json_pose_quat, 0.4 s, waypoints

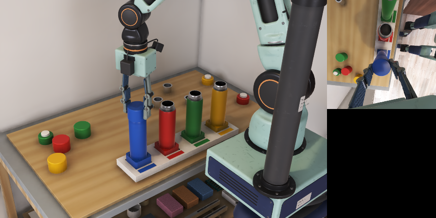R 387 166 226, 1 -1 -100, -93 -37 0, 54. Base. Camera -491 762 864, 67 -53 -52, -61 -79 1
{"arm": {"position": [0.387, 0.166, 0.226], "rotation": [0.001, 0.828, -0.561, 0.004], "gripper": 0.054}, "base": [0.000, 0.000, 0.000]}

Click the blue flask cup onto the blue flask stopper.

{"arm": {"position": [0.387, 0.166, 0.217], "gripper": 0.046}}
